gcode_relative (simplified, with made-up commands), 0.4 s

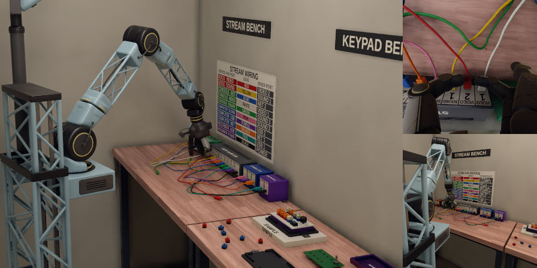R 800 169 45, 22 -4 -97, 22 97 2, 19, tips 0 -23 159, 30 97 175, 0 19 161, -30 97 175. Base. Camera -899 -2158 818, 57 79 -23, 81 -58 1

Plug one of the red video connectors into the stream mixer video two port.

G91 G1 X-2.9 Y2.0 Z-1.8 A1.1 B2.3 C0.4 S18.5
M100 (thumb) 0.0 0.9 -0.5
M100 (index) 0.0 12.6 -7.8
M100 (ring) 0.0 13.1 -7.7
